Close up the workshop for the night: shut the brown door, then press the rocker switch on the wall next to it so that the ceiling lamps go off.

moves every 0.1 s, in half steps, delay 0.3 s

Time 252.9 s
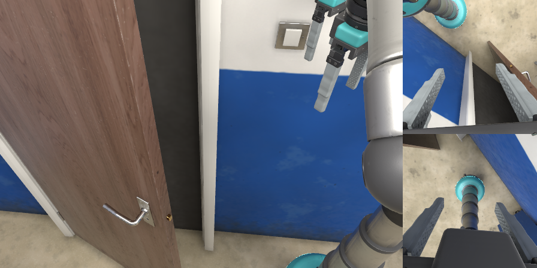C549 R568617412500600500578500562080e630574431 L557603357500600501423501437080e550567294

hold
R500502500 L500502500
R500510500e500510500 L500510500e500510500
R500518500e500520500 L500518500e500520500
R500526500e500528500 L500526500e500528500
R500534500e500534500 L500534500e500534500
R500544500e500540500 L500542500e500540500
R500550500e500544503 L500548500e499544498
R500550500e500544503 L500550500e496544498
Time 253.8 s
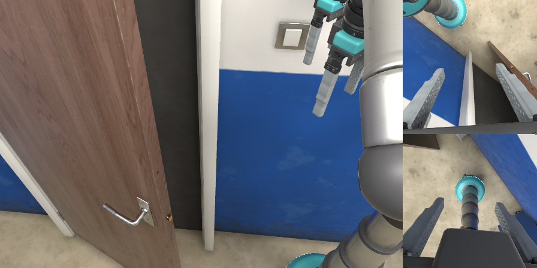C549 R568622412500600500578500563080e630580432 L557608357500600501423501437080e550573294

R500542500e501542502 L500544500e499542498
R500538500e500540500 L500540500e500540500
R500538500e500540500 L500540500e500540500
R500542500e500540500 L500542500e500540500
R500540500e500540500 L500538500e500540500
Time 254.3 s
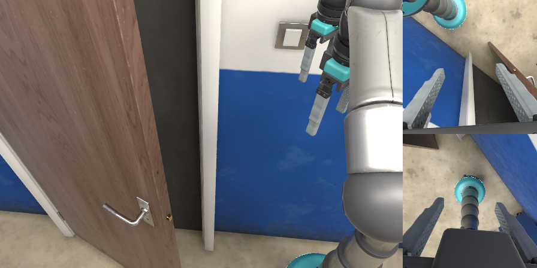C549 R568635412500600500578500563080e630592432 L557621357500600501423501437080e550585294

R500540500e500540500 L500538500e500540500
R500538500e500540500 L500540500e500540500
R500538500e500538500 L500538500e500540500
R500536500e499538498 L500536500e500538500
R500540500e500540500 L500540500e500540500
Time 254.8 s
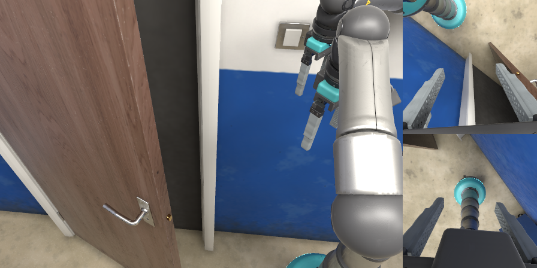C549 R568646412500600500578500563080e630603432 L557632357500600501423501437080e550596294

R500540500e500540500 L500540500e500540500
R500542500e500540500 L500542500e500540500
R500538500e500540500 L500540500e500540500
R500538500e500540500 L500540500e500540500
R500540500e500540500 L500540500e500540500
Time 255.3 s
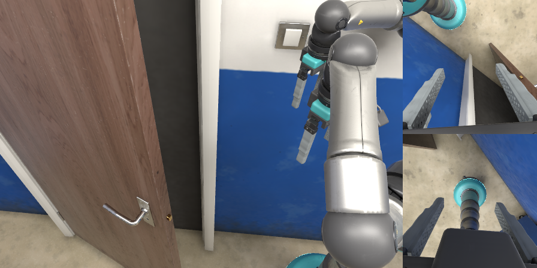C549 R568657412500600500578500563080e630614432 L557643357500600501423501437080e549607294

R500542500e500540500 L500540500e500540500
R500540500e500540500 L500538500e500540500
R500540500e500540500 L500538500e500540500
R500538500e500540500 L500540500e500540500
R500538500e500540500 L500540500e500540500
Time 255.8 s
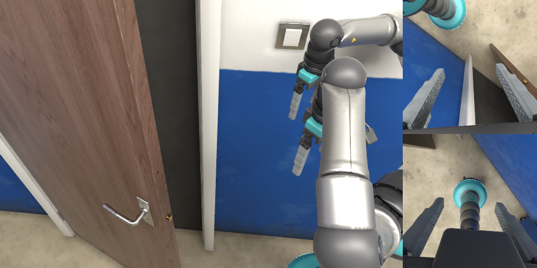C549 R568668412500600500578500563080e630625432 L557654357500600501423501437080e549618294

R500540500e500540500 L500538500e500540500
R500540500e500540500 L500538500e503540500
R500532500e500536497 L500532500e504538502
R500524500e499532496 L500524500e504532502
R500516500e500520497 L500516500e501520502
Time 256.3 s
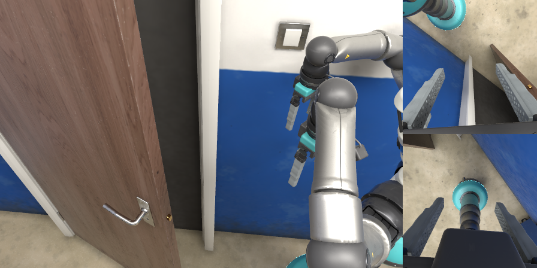C549 R568678412500600500578500563080e630634432 L557664357500600501423501437080e549627294

L500508500e500508500
hold
hold
hold
L482512503503484500466
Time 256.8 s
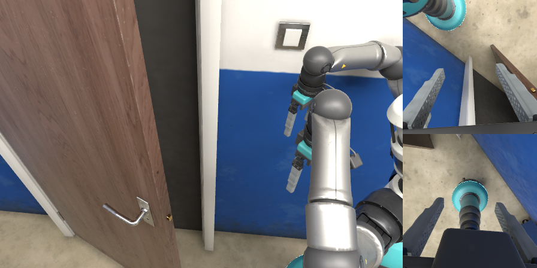C549 R568684412500600500578500562080e630641431 L557669357500600501423501437080e550634294

L465524506507464503500
L447532506511448502500
L435536505514438502500
L430538501516436501500
L426538496516436498500
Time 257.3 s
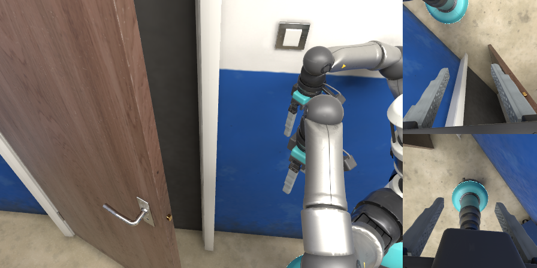C549 R568684412500600500578500562080e630641431 L550674358498600505440503420056e548637291

L422536494516436498500
L421534493518434497500
L420534488518434494500
L418532485520436493500
L417532483520436493500e485560476
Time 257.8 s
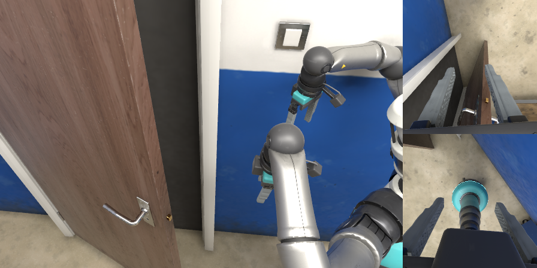C549 R568684412500600500578500562080e630641432 L532683357494598517491516402046e544646285

L418530482520438490500e488558479
L416528482523438488500e487562482
L416528482522438486500e496548484
L417528481524440485500e508522484
L417526481526442484500e514508482
